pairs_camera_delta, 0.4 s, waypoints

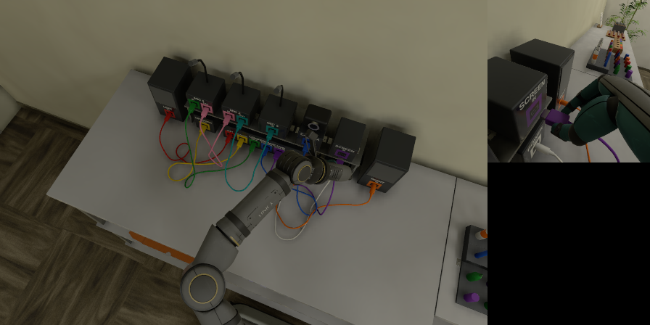R 255 11 933, 23 -13 97, 92 35 -17, 8, tips 13 24 104, 13 51 105, 6 38 52. Base. Camera 1000, -1 -42 -91

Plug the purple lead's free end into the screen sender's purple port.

position x=+2 y=-8 z=+4 rotation rx=-1.5 ry=+1.5 rz=+2.5 grip=-8 thumb thumb_x=+0 thumb_y=+11 thumb_z=-3 index index_x=+2 index_y=-11 index_z=-4 middle middle_x=+0 middle_y=+0 middle_z=+1
